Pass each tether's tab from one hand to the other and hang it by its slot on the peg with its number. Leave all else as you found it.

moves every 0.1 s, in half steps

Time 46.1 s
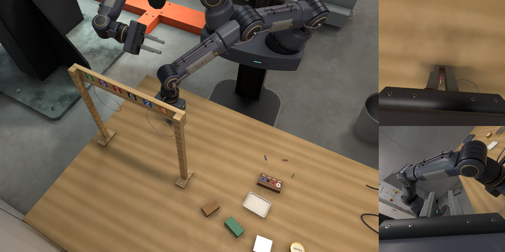C557 R468681453592513464466571439025e439650545 L472746417495599488409500542012e541661457

L504502501
hold
hold
hold
R506498500 L507490501500502503500
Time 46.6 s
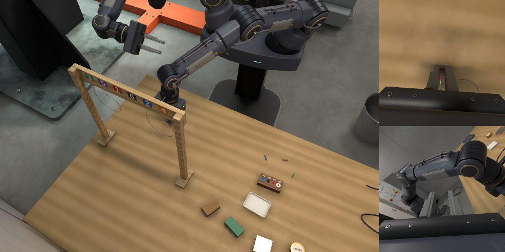C557 R468681453592513464466571439025e439650545 L472746417494599488409500542011e541660457

R507498498 L511474500502504507500
R511498494 L515448498502508515500e540438480
R514498491 L521434498504512523500
R517498488 L525432499504516528500
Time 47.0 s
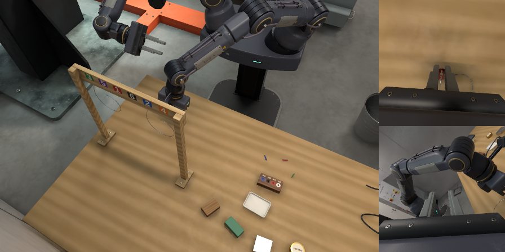C557 R470681451592513464466571439025e439650544 L474738416484598490412490547011e549648454

R519498485 L524440501505518530500
R523500481 L523448499505518532500
R527500476 L523452499505518532500
R532498475 L523454499505518532500
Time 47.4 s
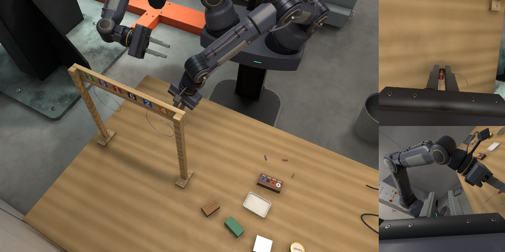C557 R474681447592513464466571439025e439650541 L479727416461592497424470557011e565636446

R534498472 L521452501505518532500
R536498470 L523452499505518532500
R536498470 L524452501505520532500
R533498470 L524454501505520532500
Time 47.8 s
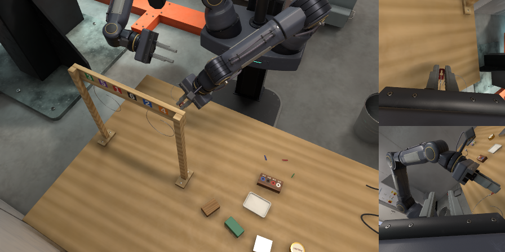C557 R480681441592513464466571438025e439650536 L483717416442581507441452565011e583634437

R534500469 L524452501505518532500
R534500469 L524452501505518532500
R536498470 L526450502505520532500
R536498470 L527450500507520534500
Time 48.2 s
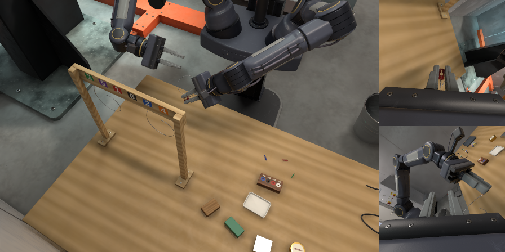C557 R487681434592513464466571439025e439651530 L488707415426565519463438569011e600640429

R534500472 L526452502505518532500
R533500470 L526450502505518532500
R533498470 L526450502504518534500
R531498472 L527450500504518534500
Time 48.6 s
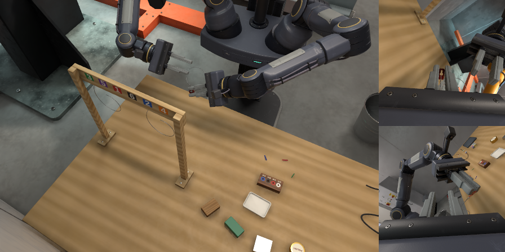C557 R494681427592513464466571438025e440652524 L493697415417545532488429570011e613650423

R529498475 L528450502505520532500
R526498481 L528448502505520532500
R521500484 L528450502505518532500
R517498488 L528452502505518532500
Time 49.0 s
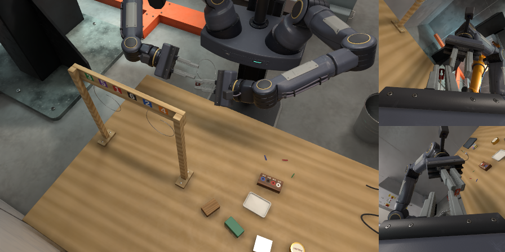C557 R499682422592513464466571439025e441653519 L499686415414524544514427567011e621661420

R512498490 L528454502504518531500
R510498493 L523464502505514524500
R506500497 L516476501502508515500
L509488503502504507500
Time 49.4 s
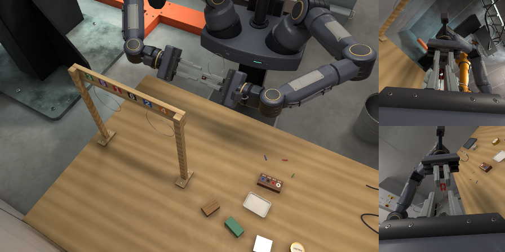C557 R501682420592513464466571439025e441654517 L503679415416508553533429562011e623669419

R501498501 L503494503500502503500
hold
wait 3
L500500503
R500498503 L499500504
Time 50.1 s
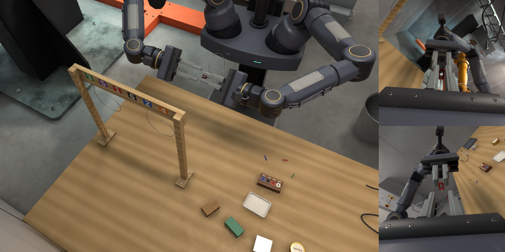C557 R501682420592513464466571439025e441654517 L503678415416506554534429562011e623670419

hold
hold
hold
R508500500499500501496
R515502498497502500495
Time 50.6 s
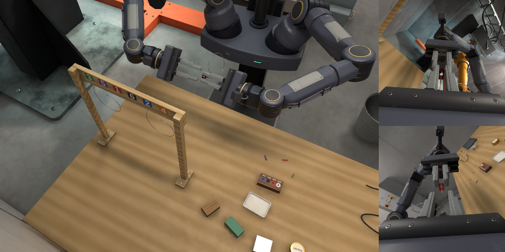C557 R501682420592513464465571438025e441653517 L503678415416506554534429562011e622670419

R523502496
R521502495
R521502495
R515502495
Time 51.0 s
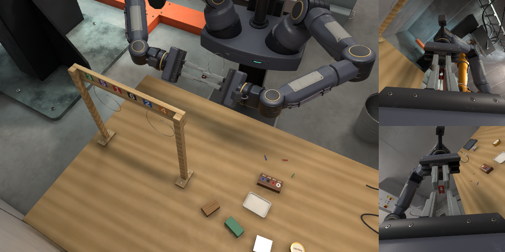C557 R505682419592513463465570438020e441654516 L503678415416506554534429562011e622670419

hold
R503498503
hold
hold
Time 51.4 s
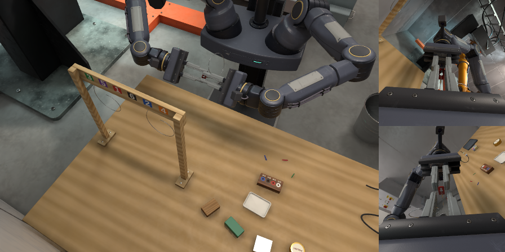C557 R506682418592513463465570438020e441654515 L503678415416506554534429562011e622670419

R501498501500500500480
hold
hold
hold
hold
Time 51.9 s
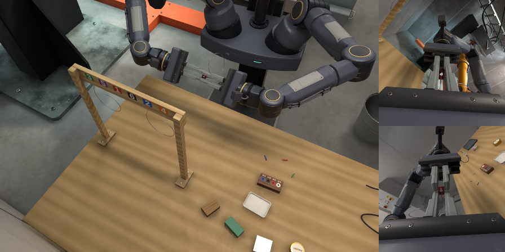C557 R506682418592513463465570438011e441654515 L503678415416506554534429562011e622670419

hold
hold
hold
L501500501500500500511
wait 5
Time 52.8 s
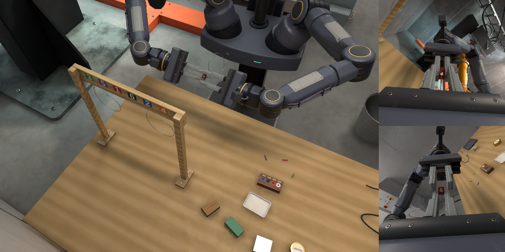C557 R506682418592513463465570438011e441654515 L503679415416506554534429562022e622670419

R494496497499506504500 L511496497
R487494493500512508500 L525496491
R475490488503518514500 L549494483
R467488483505524518500 L570494483500500500503e546504510
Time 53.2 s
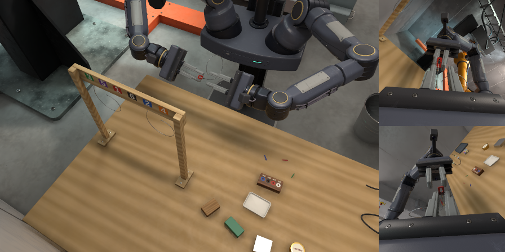C557 R502681416587520454454568443011e442650518 L510678412416506554534429562022e626670419

R460486479502530521500 L581494498
R458486478504532523500 L580494514500500500504
R457484479504532523500 L559494519
R457484479504532523500 L539498514
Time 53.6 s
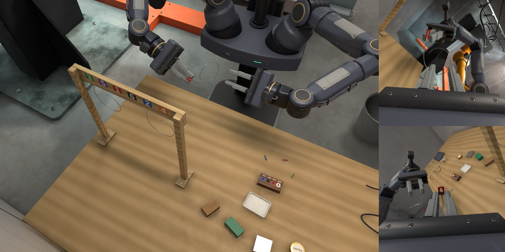C557 R493678411570534437433561458011e447639523 L524677414416507554534429562026e639668423

R454484479505530521500 L517498508
R454484479505530521500
R455484480504532523500
R455484483504532523500
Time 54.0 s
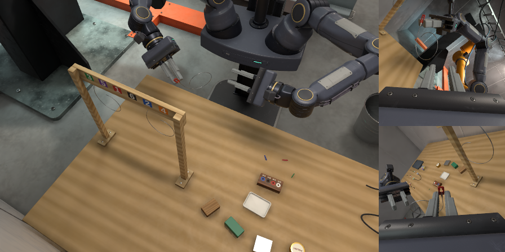C557 R483675407548546425417550477011e455628526 L525677414416506554534429562026e641668424

R454482482504532523500
R453484483505530524500
R453482483505532524500
R453482483505532521500
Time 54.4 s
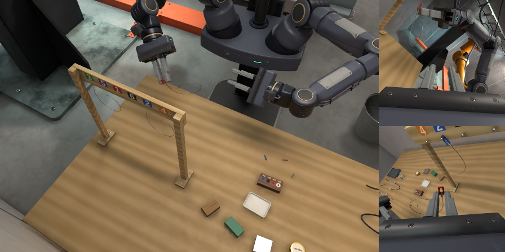C557 R473672403522555419407536499011e465618526 L525677414416506554534429562026e641668424

R453480483504532523500
R453482486504530523500
R453480486504532523500
R451480485504532523500
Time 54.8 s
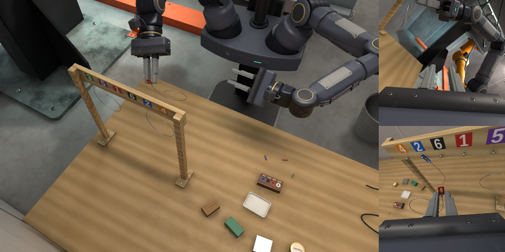C557 R463668400495558419404521521011e477611522 L525677414416506554534429562026e641668424

R451480485505532521500
R451482482505532521500
R452484475505530521500
R456488471504528520500
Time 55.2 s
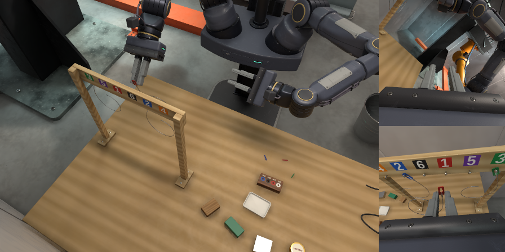C557 R452665395470559425409506541011e490608513 L525677414416506554534429562026e641668424

R466492472502520515500
R478496477502512510500
R488500486
R494502495500502503500
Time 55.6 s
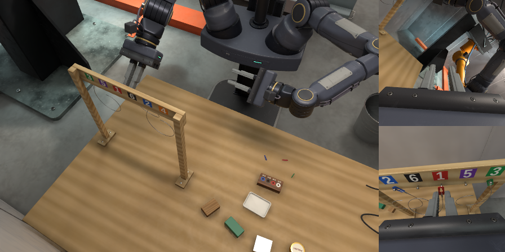C557 R448664390460557428413500548011e496610504 L525677414416506554534429562026e641668424

R497500500
hold
R499500501
hold
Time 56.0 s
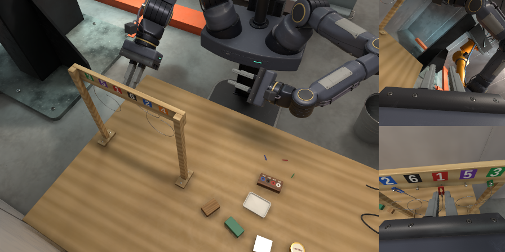C557 R448664390460557428413499549011e497610504 L526677414416506554534429562026e641668424

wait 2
R500498500
R497498497
R496498496
R496498496
